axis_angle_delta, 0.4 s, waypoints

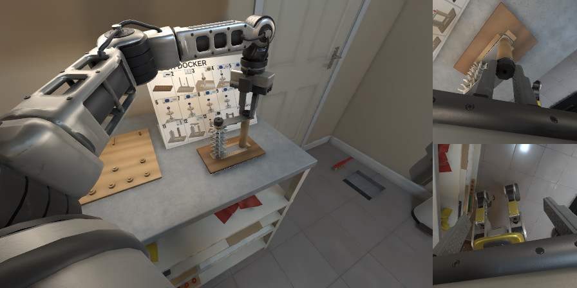R 319 -121 288, 0 0 -100, 0 -100 0, 110. L 544 235 163, 0 0 -100, 0 -100 0, 25. Base. Head 35 40. Camera 110 49 414, 63 44 -64, 57 -82 0

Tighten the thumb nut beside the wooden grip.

right position: 0.0 0.0 0.0
left position: -0.1 0.1 0.0; rotation: 0.00 0.00 -1.00 48.3; gripper: 1.5
base: 0.0 0.0 0.0
